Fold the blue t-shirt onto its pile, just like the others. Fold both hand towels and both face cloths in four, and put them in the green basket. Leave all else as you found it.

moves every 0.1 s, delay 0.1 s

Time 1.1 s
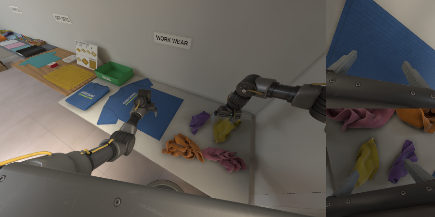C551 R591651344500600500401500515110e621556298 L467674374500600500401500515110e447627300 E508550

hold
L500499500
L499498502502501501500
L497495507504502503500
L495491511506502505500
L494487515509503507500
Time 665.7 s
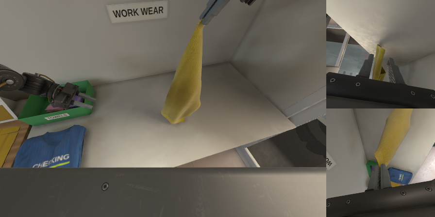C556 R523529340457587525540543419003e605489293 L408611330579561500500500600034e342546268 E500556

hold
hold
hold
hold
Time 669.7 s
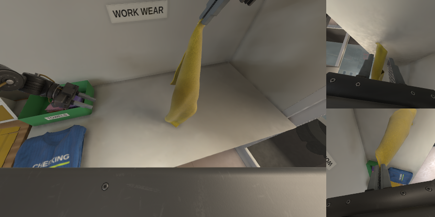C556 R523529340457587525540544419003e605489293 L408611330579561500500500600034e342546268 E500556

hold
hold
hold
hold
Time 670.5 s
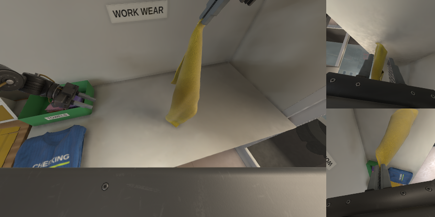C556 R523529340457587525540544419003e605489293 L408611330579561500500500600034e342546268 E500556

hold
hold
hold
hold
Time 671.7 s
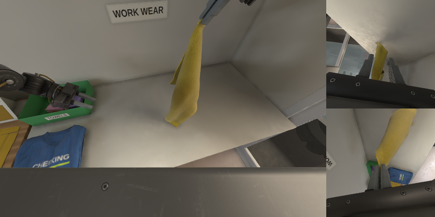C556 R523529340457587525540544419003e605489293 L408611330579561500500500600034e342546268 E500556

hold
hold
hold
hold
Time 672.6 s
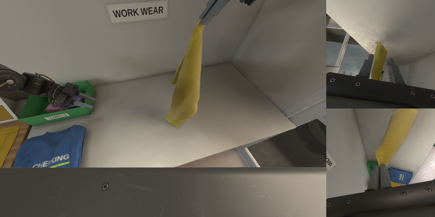C556 R523529340457587525540544419003e605489293 L410611331580561500500500600034e342546269 E500556

L533490508500500495503
L536490508500500494500
L537490508500500494500
L537490508500500494500
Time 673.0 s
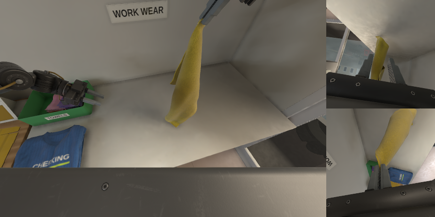C556 R523529340457587525540544419003e605489293 L424607334584555500500500600037e344548274 E500556

L536489508500500494500
L536489508500499494500e509502516
L536490508500499494500
L536490508501500494500
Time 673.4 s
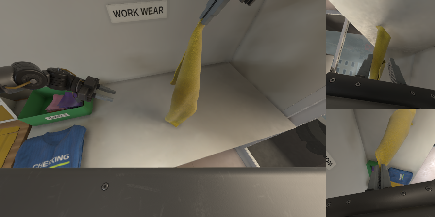C556 R523529340457587525540544419003e605489293 L439603337588548500500500600037e348549282 E500556

L537489508501500494503
L536489508500500494500
L536490508500500494500
L536490508500500494500e515504522
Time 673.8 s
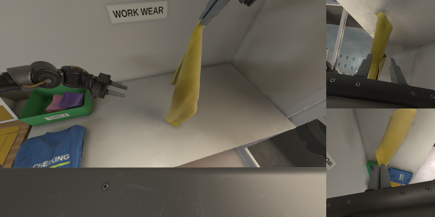C556 R523529340457587525540544419003e605489293 L454599341592540500500500600040e353552290 E500556

L536490508500500494500
L536489508500499495500
L536489508500499495500
L536490508500500494503
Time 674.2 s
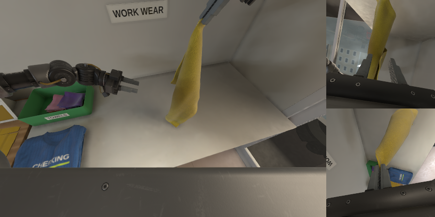C556 R523529340457587525540544419003e605489293 L470594344594533500500500600040e361554299 E500556

L536490508500500494500
L536490508500500494500
L535490508500500494500e522506519
L529492506500500496500
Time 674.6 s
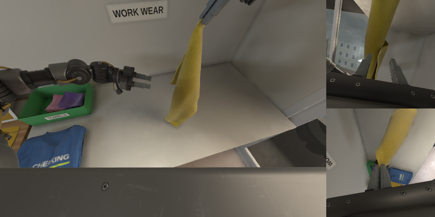C556 R523529340457587525540544419003e605489293 L485590347597525499500500600043e370558307 E500556

L521494504501499497500
L510497502
R500499499 L502499501500500499500
hold
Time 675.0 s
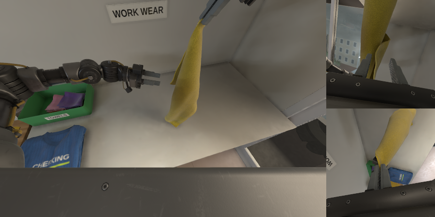C556 R523529340457587525540544419003e605489293 L492588349598521500500500600043e373559310 E500556

hold
hold
L501500499
hold
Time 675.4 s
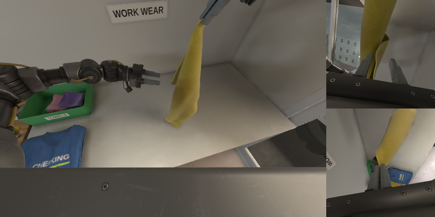C556 R524529340457587525540544419003e605489293 L492588349598521500500500600043e374559310 E500556

hold
hold
hold
hold
hold
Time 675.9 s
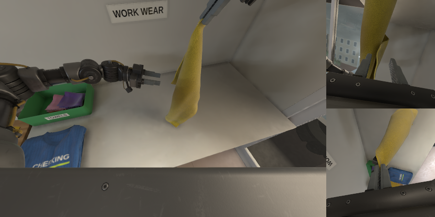C556 R524529340457587525540544419003e605489293 L493588349598521500500500600043e374559310 E500556

L509501500500500500496
L518502499500500500490
L522503499
L521503499500500500496
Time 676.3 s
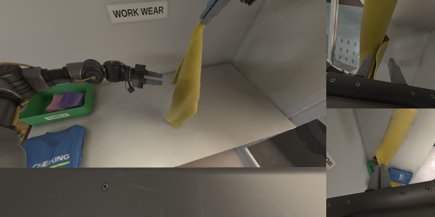C556 R524529340457587525540544419003e605489293 L497589349598521500500500600033e378560313 E500556

L518503499
L517503499
L515502499
L515502499
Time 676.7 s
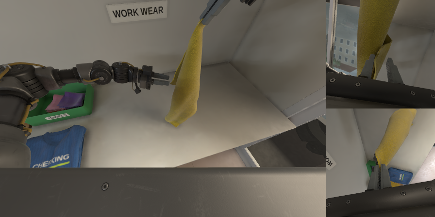C556 R524529340457587525540544419003e605489293 L505590349598521500500500600029e383562316 E500556

L514502500
L514502500e511500506
L512502500e511499506
Re500498497 L511501500
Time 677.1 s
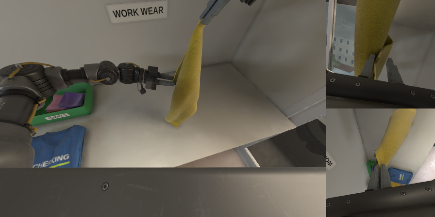C556 R524529340457587525540544419003e605489293 L511591349598521500500500600029e388563319 E500556

L510501500
L509500500
L505500500
hold
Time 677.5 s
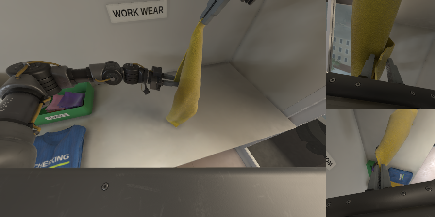C556 R524529340457587525540544419003e605488292 L515591349598521500500500600029e391563320 E500556

hold
hold
hold
hold
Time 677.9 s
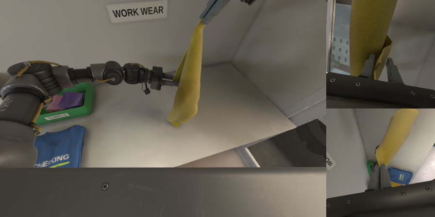C556 R524529340457587525540544419003e605488292 L515591349598521500500500600029e391563320 E500556

hold
hold
L500500500
hold
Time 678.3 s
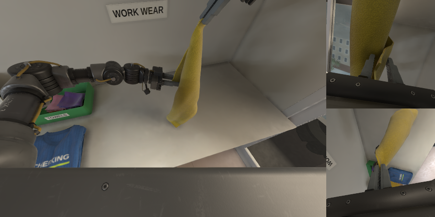C556 R524529340457587525540544419003e605488292 L515591349598521500500500600029e391563320 E500556

hold
hold
hold
hold
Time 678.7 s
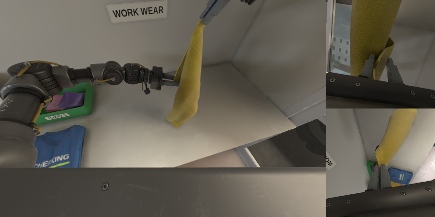C556 R524529340457587525540544419003e605488292 L515591349598521500500500600029e391563320 E500556

hold
hold
hold
hold
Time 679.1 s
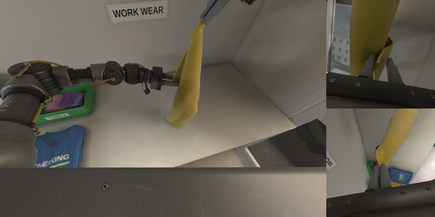C556 R524529340457587525540544419003e605488292 L515591349598521500500500600029e391563320 E500556

hold
hold
hold
hold
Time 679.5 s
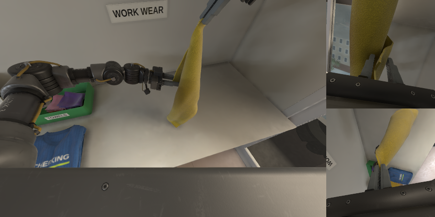C556 R524529340457587525540544419003e605488292 L515591349598521500500500600029e391563320 E500556

hold
hold
hold
hold
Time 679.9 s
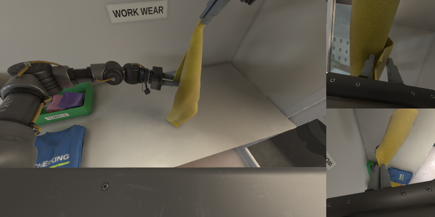C556 R524529340457587525540544419003e605488292 L515591349598521500500500600029e391563320 E500556

hold
hold
hold
hold
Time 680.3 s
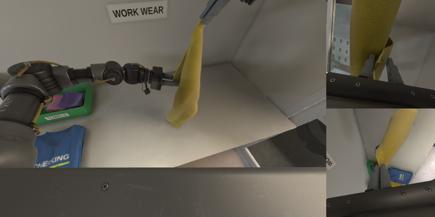C556 R524529340457587525540544419003e605488292 L515591349598521500500500600029e391563320 E500556

L500500499500500500490
hold
hold
hold
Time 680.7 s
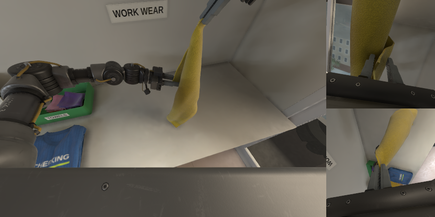C556 R524529340457587525540544419003e605488292 L515591349598521500500500600020e391563320 E500556

L500500500500500500491
L500500499
hold
hold
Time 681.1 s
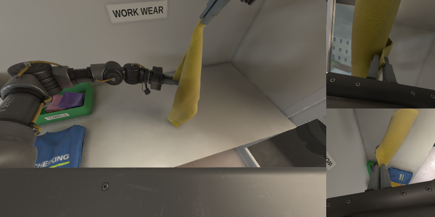C556 R524529340457587525540544419003e605488292 L515591348598521500500500600010e391563320 E500556

hold
hold
hold
hold
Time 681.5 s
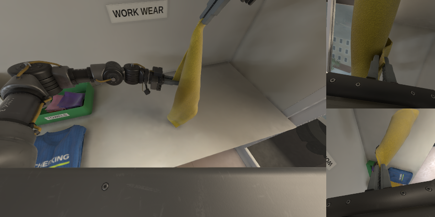C556 R524529340457587525540544419003e605488292 L515591348598521500500500600010e391563320 E500556

hold
hold
hold
hold
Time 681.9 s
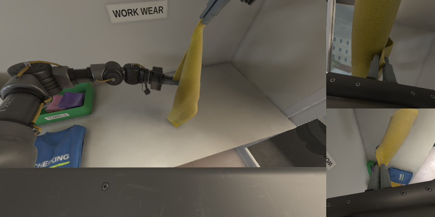C556 R524529340457587525540544419003e605488292 L515591348598521500500500600010e391563320 E500556

hold
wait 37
L500500500500500500495
L500500499500500500495
L500500499500500500495
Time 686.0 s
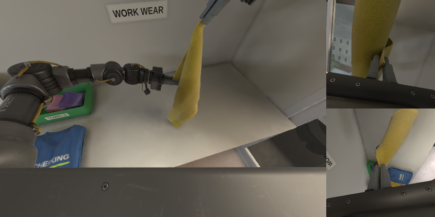C556 R524529340457587525540544419003e605488292 L515591348598521500500500600010e391563320 E500556

hold
hold
hold
hold
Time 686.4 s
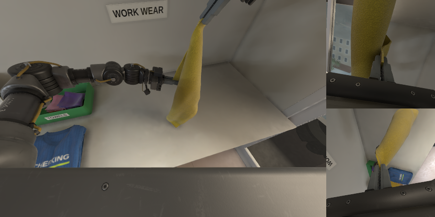C556 R524529340457587525540544419003e605488292 L515591348598521500500500600004e391563320 E500556

L500499500
hold
hold
hold
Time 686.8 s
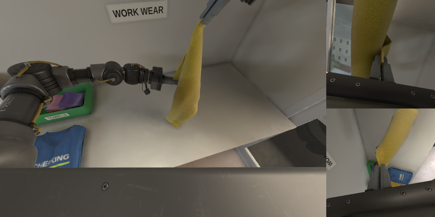C556 R524529340457587525540544419003e605488292 L515591348598521500500500600004e391563320 E500556

hold
hold
hold
hold
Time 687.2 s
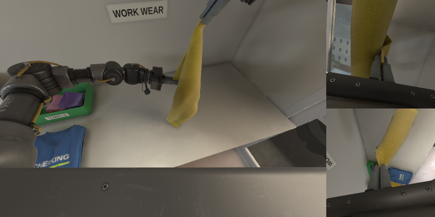C556 R524529340457587525540544419003e605488292 L515591348598521500500500600004e391563320 E500556

hold
hold
hold
hold
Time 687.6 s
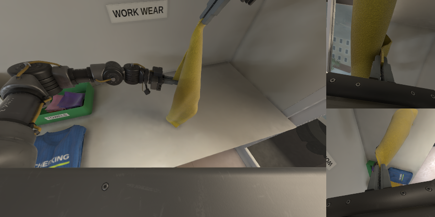C556 R524529340457587525540544419003e605488292 L515591348598521500500500600004e391563320 E500556

hold
hold
hold
hold
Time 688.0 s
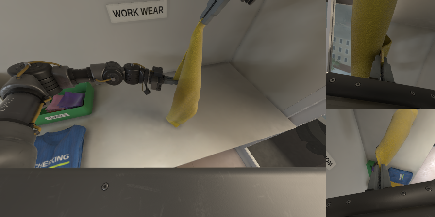C556 R524529340457587525540544419003e605488292 L515591348598521500500500600004e391563320 E500556

hold
hold
hold
hold
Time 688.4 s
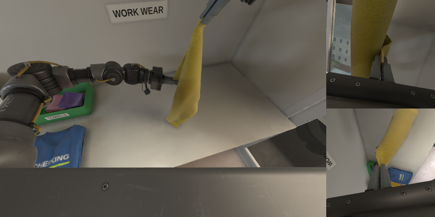C556 R524529340457587525540544419003e605488292 L515591348598521500500500600004e391563320 E500556

hold
hold
hold
hold
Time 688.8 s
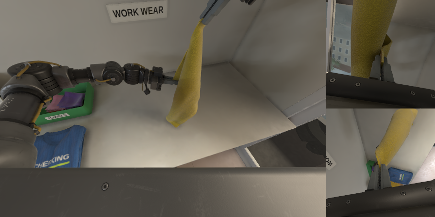C556 R524529340457587525540544419003e605488292 L515591348598521500500500600004e391563320 E500556

hold
hold
hold
hold
hold
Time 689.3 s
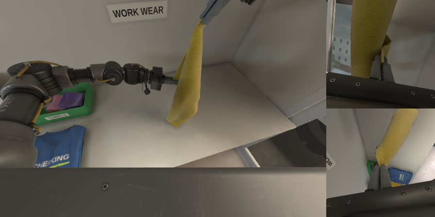C556 R524529340457587525540544419003e605488292 L515591348598521500500500600004e391563320 E500556

hold
hold
hold
hold
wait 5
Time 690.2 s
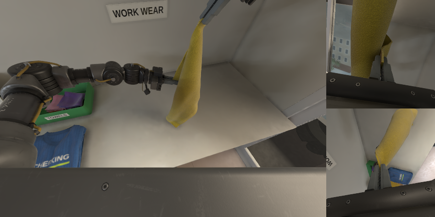C556 R524529340457587525540544419003e605488292 L515591348598521500500500600004e391563320 E500556

hold
hold
hold
hold
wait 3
